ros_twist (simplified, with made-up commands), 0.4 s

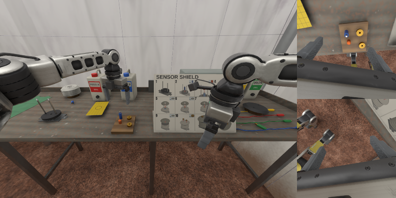R 382 -169 145, 5 7 -100, 87 -50 0, 110. L 574 195 144, 0 0 -100, -26 -97 0, 110. Base. Camera 131 6 398, 87 5 -48, 6 -100 0

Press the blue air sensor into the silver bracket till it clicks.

right_twist: {linear: {x: 0.000, y: 0.000, z: 0.000}, angular: {x: 0.00, y: 0.00, z: 0.00}}
right_gripper: {position: 0.110}
left_twist: {linear: {x: 0.003, y: 0.000, z: -0.079}, angular: {x: 0.00, y: 0.00, z: -0.02}}
left_gripper: {position: 0.110}
cmd_vel: {linear: {x: 0.000, y: 0.000}, angular: {z: 0.000}}
